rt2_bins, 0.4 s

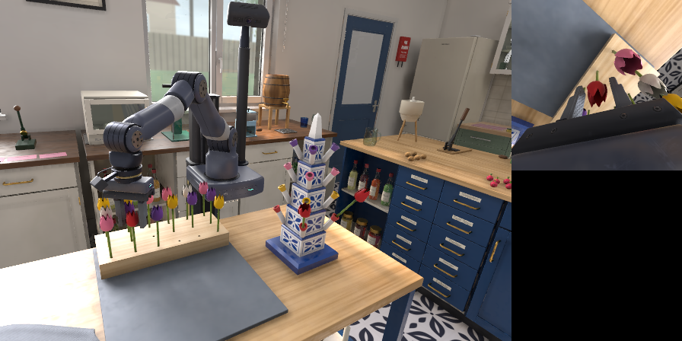R 482 -441 148, 1 1 -100, -59 -81 -1, 45. Base. Camera 1230 -529 553, -81 49 -34, 50 86 5

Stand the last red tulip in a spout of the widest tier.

0 128 128 128 128 128 128 192 128 128 128
